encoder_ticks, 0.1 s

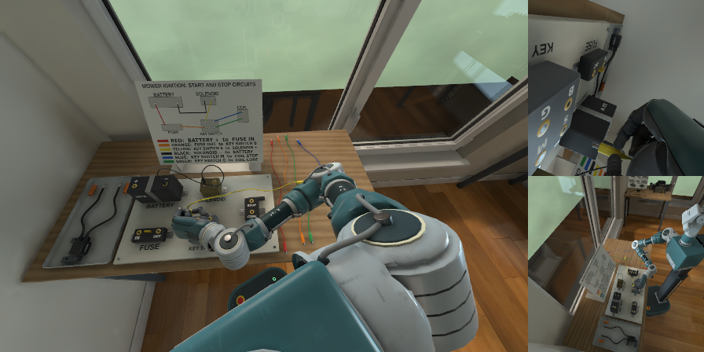R joints 39 32 -94 130 -34 -71 2, 405 67 129, 92 -14 -37, 16 99 1, 0, tips 18 36 106, 18 56 108, 7 44 67, -10 42 59, -21 41 53. Torso joints 758. Base. Head -29 57. Camera 113 -36 645, 47 -26 -84, -48 -88 0
2492,2408,973,3532,1663,1244,2076,0,18,36,106,18,56,108,7,44,67,-10,42,59,-21,41,53,758,0,0,2048,1722,2701

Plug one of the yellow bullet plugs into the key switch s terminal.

2493,2408,974,3533,1665,1245,2076,0,18,39,105,19,53,107,7,44,67,-10,42,59,-21,41,53,758,0,0,2048,1724,2700
